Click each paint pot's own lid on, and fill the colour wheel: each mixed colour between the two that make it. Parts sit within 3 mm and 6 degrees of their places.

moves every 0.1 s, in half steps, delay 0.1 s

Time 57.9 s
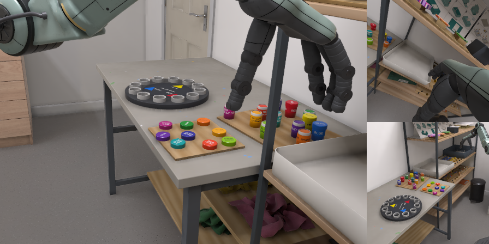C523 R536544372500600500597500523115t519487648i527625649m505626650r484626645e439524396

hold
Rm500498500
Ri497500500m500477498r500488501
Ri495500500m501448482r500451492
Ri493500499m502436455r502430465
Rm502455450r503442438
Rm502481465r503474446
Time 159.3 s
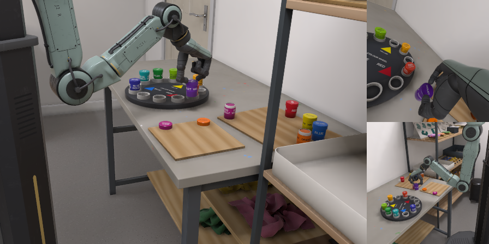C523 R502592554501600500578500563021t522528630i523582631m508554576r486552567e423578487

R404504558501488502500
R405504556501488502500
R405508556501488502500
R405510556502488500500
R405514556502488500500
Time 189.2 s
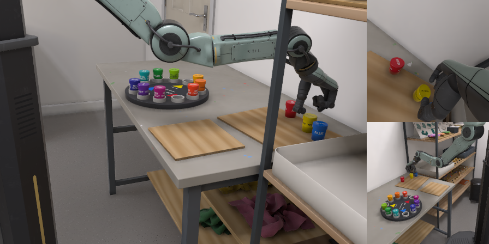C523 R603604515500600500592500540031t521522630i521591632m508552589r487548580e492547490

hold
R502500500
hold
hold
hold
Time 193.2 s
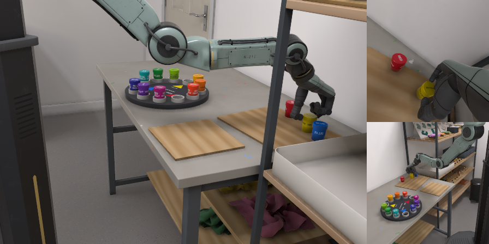C523 R602607515500600500593500538031t521522630i521591632m508552589r487548580e490549490

R500470500
hold
R500500500
hold
R494500499500502500500
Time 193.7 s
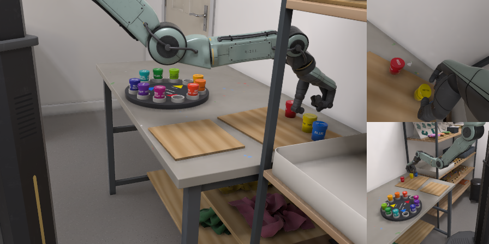C523 R602604515500600500593500538031t521522630i521591632m508552589r487548580e490549490

R470498487500504500500
R444496475500504500500
R432498467500506500500
R432500467500506500500
R433502470500506502500
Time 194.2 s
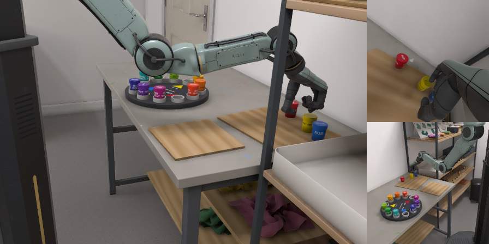C523 R588603508501600500594499533031t521522630i521591632m508552589r487548580e476560487

R437504471500506502500
R461504483
R487502495
hold
hold
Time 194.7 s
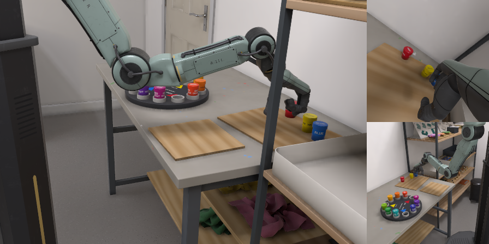C523 R579604504501600500595499530031t521522630i521591632m508552589r487548580e468565486

hold
R530498513
R561496527500498500500
R573496532500496500500
R573498532500496500500
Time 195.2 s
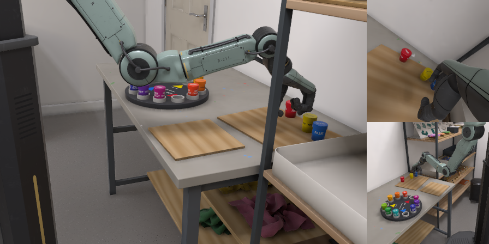C523 R588603508500600500595500532031t521522630i521591632m508552589r487548580e478559488

R571500531
R563500529500498498500
R537500517
R513500505
hold
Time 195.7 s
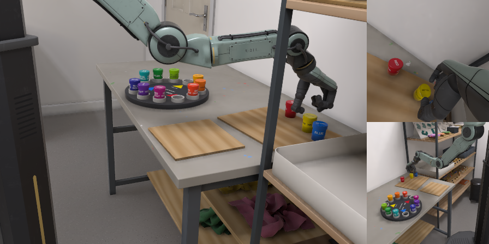C523 R603604515499600500594501534031t521522630i521591632m508552589r487548580e491548491

hold
R500518500
R502536500
R500532500
R500518498
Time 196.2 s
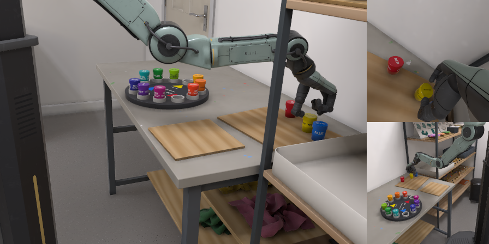C523 R603609515500600500594500534031t521522630i521591632m508552589r487548580e491548491

R500508500
R500502500
hold
hold
R500478500
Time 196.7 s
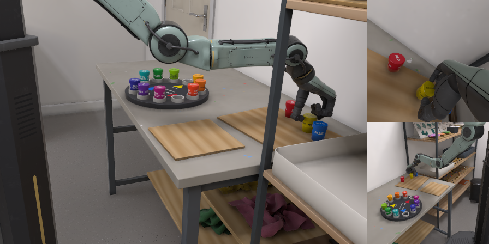C523 R603610515500600500594500534031t521522630i521591632m508552589r487548580e491548491

R498460500
R498470500
hold
R500500500500498500500
hold
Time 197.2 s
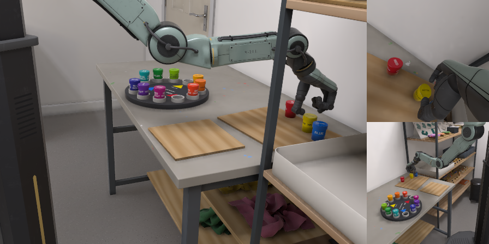C523 R603605515500600500594500534031t521522630i521591632m508552589r487548580e490548491

R500500500500500500500
R500504500
R500520500
R500536500
R500528500
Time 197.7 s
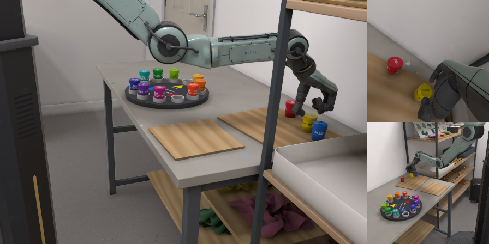C523 R603608515500600500594500534031t521522630i521591632m508552589r487548580e491548491

hold
hold
hold
Rt501503498i501496498
Rt501505498i501495498
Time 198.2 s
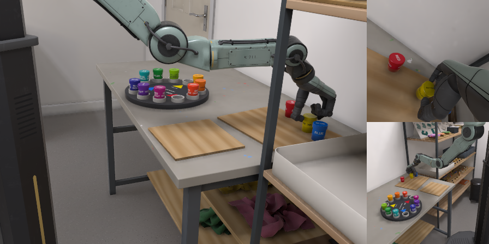C523 R603610515500600500594500534030t521522630i522590632m508552589r487548580e491548491

hold
Ri500496500
Rt500502500i500495500
R500500500t500499500i500499500
Rt500503499i500497499m500500499r500500499
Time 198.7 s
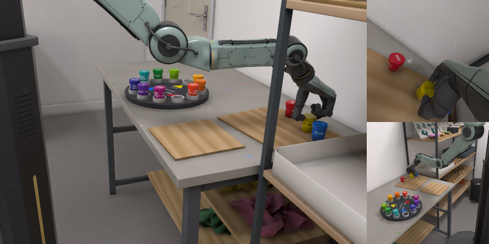C523 R603610515500600500594500534024t522526629i522585631m508552589r487548580e491548491

Rt501508498i501494497m500500496r500500496
Rt501511497i502491496
Rm500500496r500500496
R486490517500498500500t501510497i502490497m500500496r500500497
R462474547500494500500t501510498m500500496r500500497
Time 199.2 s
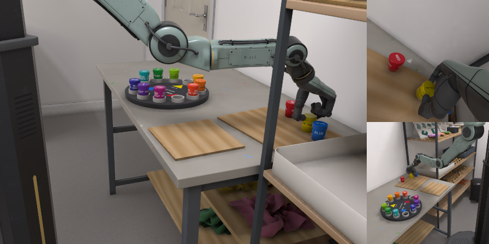C523 R601609517500600500594500535021t522528628i523584630m508553583r487548574e490549491

R443464569500492500500m500500496r500501497
R434462579500492500500i501490497m500500496r500501497
R434462581500492500500
R434462581500490502500m500500497r500501497
R434464581500490502500
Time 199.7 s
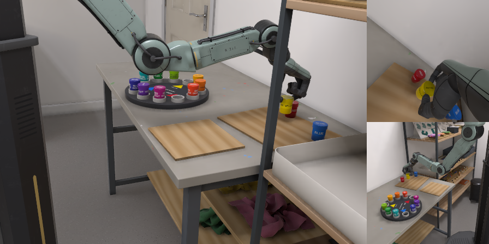C523 R583598538501600500590499543021t522528629i523584630m508553577r487550570e477559498

R433464583500490502500m500501498r500501498
R431466584501490502500
R431466582501490502500t501510497m500501499r500502499
R433468583500490502500
R433468583500490500500
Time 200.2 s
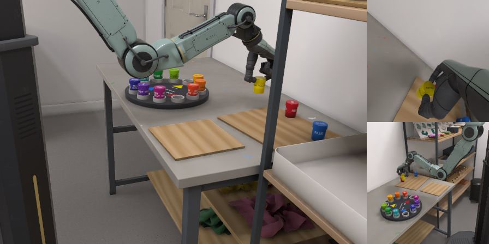C523 R563589561501600500586499551021t522528629i523584630m508554576r487552568e468563506

R431472584500490500500
R431474584501492502500
R431474584501492502500
R431476582500490502500
R431480582500490502500
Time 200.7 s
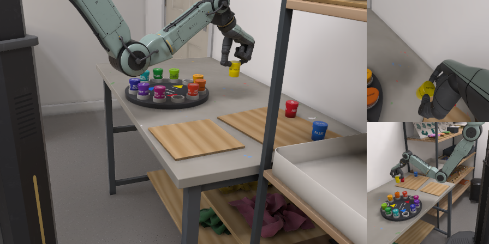C523 R544582583500600500582500558021t522528629i523584630m508554576r487552568e461564514

R431482584500490500500
R430486586502490500500
R431492584502492500500
R431500584500490502500
R431508584500490502500
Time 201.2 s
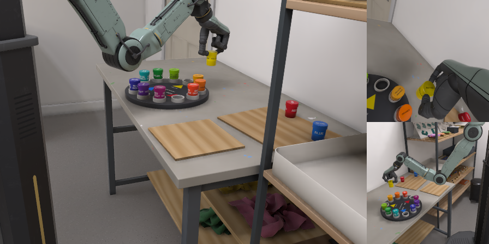C523 R526580604500600500577500564021t522528629i523584630m508554576r487552568e455562524

R432520580502492500500
R437538576502490500500
R446560565500490500500
R463582545502492500500
R478582524502492500500
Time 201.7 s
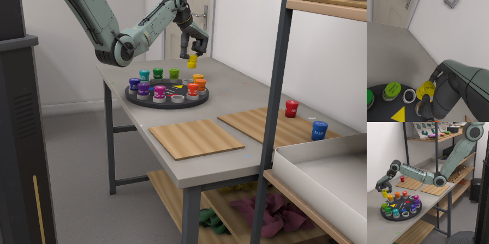C523 R510593623500600499571500570021t522528629i523584630m508554576r487552568e448562530

R492546508
R500512500
hold
hold
hold
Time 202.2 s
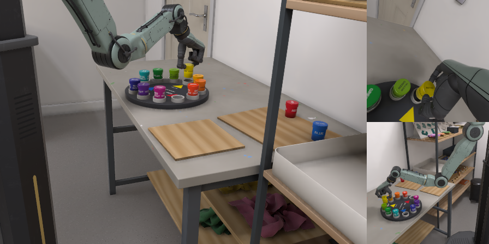C523 R509599624500600500570500572021t522528629i523584630m508554576r487552568e447563528

hold
R502500500
hold
hold
R499516498
R499532498
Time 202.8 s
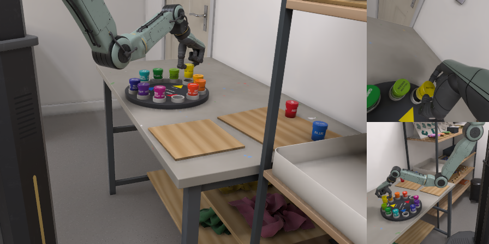C523 R509602624500600500570500572021t522528629i523584630m508554576r487552568e447564528

R498536500
R500530500
R500516500
hold
hold
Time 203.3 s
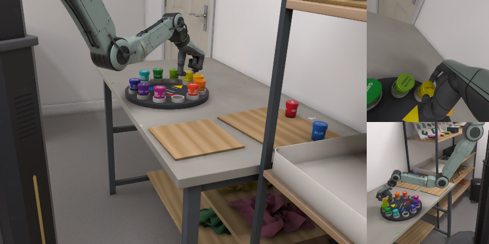C523 R509607624500600500570500572021t522528629i523584630m508554576r487552568e446564527

Rt501507498i501493498
R500500500t500503499i500497499
Rt500499500i500501500
hold
Rt500499500
Rt500499500i500500499
Rt500496500i500502500
Rt499494502i499505502m500499504r500498503
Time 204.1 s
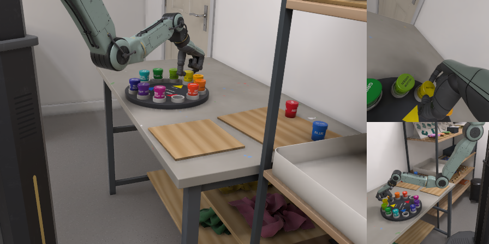C523 R509607624500600500570500572027t522525629i523587630m508554576r487552568e446564527

Ri499505502m500499507r500497507
Rt499498501m500500507r500497508
R500498500i500501500m500500507r500499507
R500486500m500500506r500500505
R504474493i500499500m500499505r500500503
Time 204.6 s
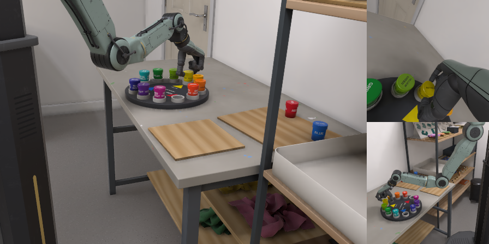C523 R509606624500600500570500572032t521521630i522591632m508553586r487549578e446564527

R527470465500506500500
R551474432500512500500r500500501
R563482416500512500500m500500501
R566490413500512500500
R566496411498514500500
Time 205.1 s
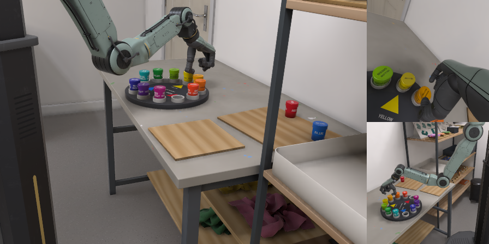C523 R522600607500600501576499565031t521521630i522591632m508552589r487549580e449567520

R566498411498514500500
R564498412500514500500
R564500412500512500500
R566500413498512500500
R566500413498514500500
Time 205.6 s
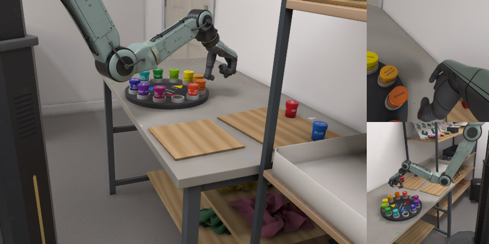C523 R541600582500600501583500555031t521521630i522591632m508552590r487549580e453568511

R566498413498514500500
R566500411498514500500
R566500411500514500500
R566500413500512500500
R566500413499514498500
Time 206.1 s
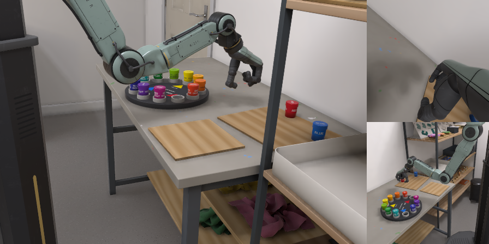C523 R562599556500600501590500543031t521521630i522591632m508552590r487549580e461567504

R564502412499514498500
R564500412500514500500
R566502413498514500500
R566502411499512498500
R564502412500512498500
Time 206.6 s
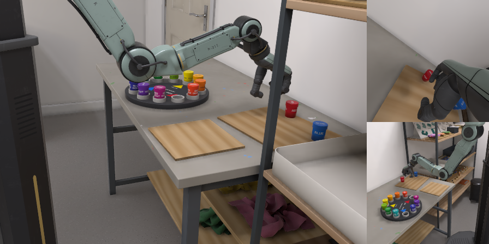C523 R580600531500600500595500531031t521521630i522591632m508552590r487549580e471563497

R566502413500514500500
R566502413498514500500
R566504413499514498500
R564508412499514498500
R563512414499512498500
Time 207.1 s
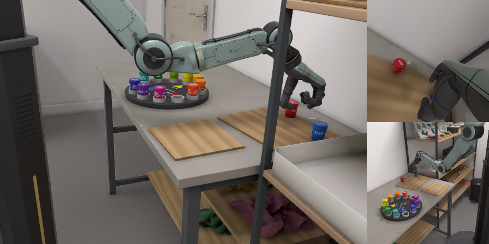C523 R597602509500600500598500519031t521521630i522591632m508552590r487549580e484554490

R560514422500512498500
R536510453
R510504486
hold
hold
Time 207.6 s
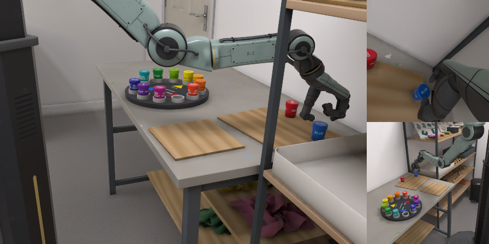C523 R606604499500600501599500514031t521521630i522591632m508552590r487549580e490549486

R500500502
hold
R500510500
R500526502
R500534502498502500500
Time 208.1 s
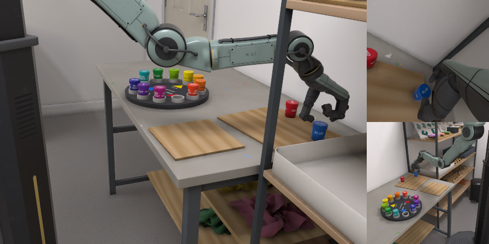C523 R606607499500600500599500514031t521521630i522591632m508552590r487549580e490549486

R500526500
R500514500500500500500
hold
hold
hold
hold
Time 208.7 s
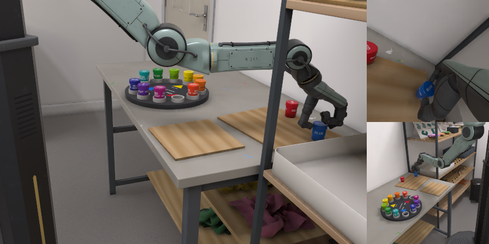C523 R606610499500600500599500514031t521521630i522591632m508552590r487549580e490549486

hold
R498500500
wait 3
Rt501504499i501497499
Rt501505499i501495499
hold
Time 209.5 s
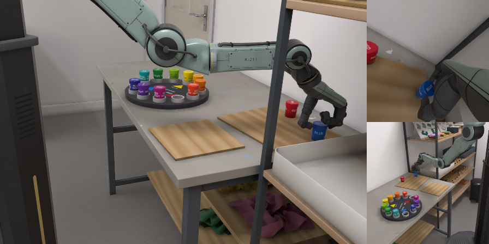C523 R605610499500600500599500514026t522524629i522588631m508552590r487549580e490549486

Ri500496499
Ri500494500
Rt499498500i500498499
Rt500503500i501496498m500500497r500500498
Rt500508499i501493497m500499496r500500496
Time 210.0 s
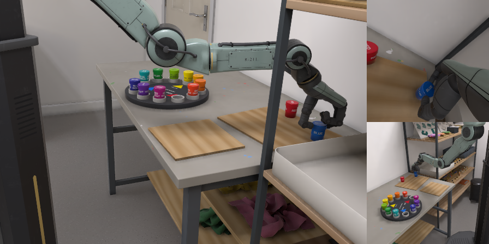C523 R605610499500600500599500514024t522524629i523584630m508552589r487549579e490549486

R487490511500498500500t501510498i501492497
R463474528500496500500t501511496i501490497m500500496r500500497
R445464540500494500500t501511496m500500496r500500497
R430464551500494500500i501489497m500500496r500500497
R421468557500492502500i502489497m500500496r500500497
